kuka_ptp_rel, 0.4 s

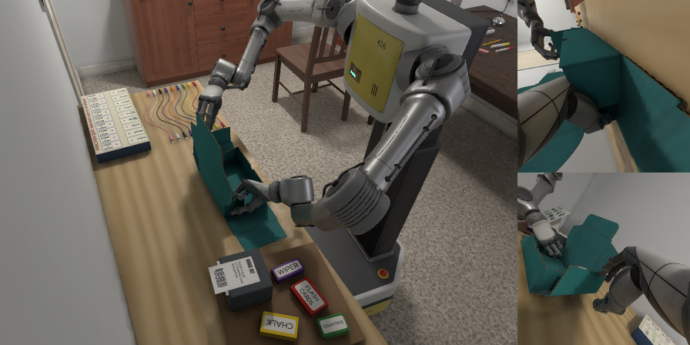R joints 21 74 -58 116 36 9 22, 553 -246 120, 35 47 -81, 49 64 59, 45, tips 13 20 134, 26 81 135, 6 81 135, -11 44 71. L joints 66 43 -123 105 -43 -56 63, 570 78 27, 86 10 -51, -11 99 1, 0, tips 17 -42 133, 26 -57 134, 6 -55 133, -11 -46 60. Torso joints 757. Base. Camera 779 805 911, -27 -67 -69, -94 35 3

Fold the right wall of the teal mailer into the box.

R: PTP_REL {A1 -21.99, A2 -23.12, A3 25.55, A4 3.09, A5 -12.47, A6 -21.93, A7 -4.07}
R: GRIP(44.7)
R: SET_thumb({thumb_x 0.2, thumb_y 1.2, thumb_z 0.0})
L: PTP_REL {A1 -0.02, A2 0.00, A3 0.01, A4 -0.11, A5 -0.05, A6 0.08, A7 0.10}
